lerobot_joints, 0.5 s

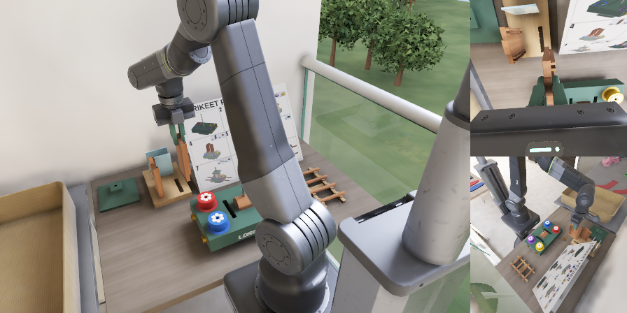R joints -19 31 83 0 66 19, 545 99 232, 0 0 -100, 0 -100 0, 12. Torso joints 470. Base. Camera -294 258 738, 76 -31 -57, -41 -91 -6
{"j1.pos": -19.1, "j2.pos": 30.9, "j3.pos": 82.6, "j4.pos": -0.1, "j5.pos": 66.2, "j6.pos": 18.9, "grip.pos": 10, "t1.pos": 470.5, "forward.pos": 0.0, "left.pos": 0.0, "turn_left.pos": 0.0}

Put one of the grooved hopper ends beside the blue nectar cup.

{"j1.pos": -18.8, "j2.pos": 15.7, "j3.pos": 95.8, "j4.pos": -0.1, "j5.pos": 68.5, "j6.pos": 18.6, "grip.pos": 0, "t1.pos": 470.5, "forward.pos": -0.1, "left.pos": 0.1, "turn_left.pos": 0.0}
